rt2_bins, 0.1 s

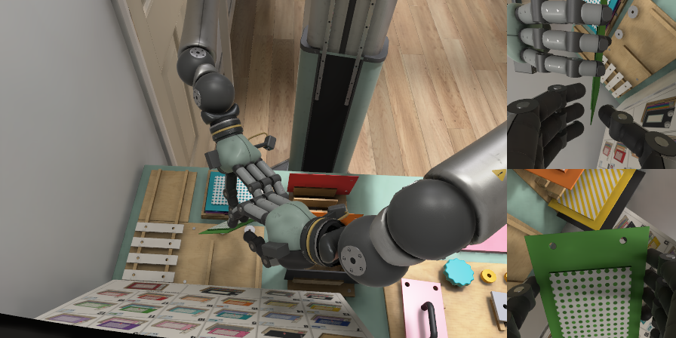R 473 -96 169, 66 51 -55, 16 62 77, 106, tips 0 -62 145, 23 61 147, 0 61 147, -23 61 147. L 541 -85 244, -27 -70 -66, 63 39 -68, 14, tips 0 17 144, 23 -15 147, 0 -15 147, -23 -14 146. Base. Camera 793 0 783, -55 -17 -82, -26 96 -2

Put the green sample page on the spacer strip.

0 122 123 122 126 141 116 71 128 128 128 128 128 128 128 128 128 128 128 128 129 132 132 128 128 126 225 128 128 128 128 128 128 128 128 128 128 128 128 128 128 128
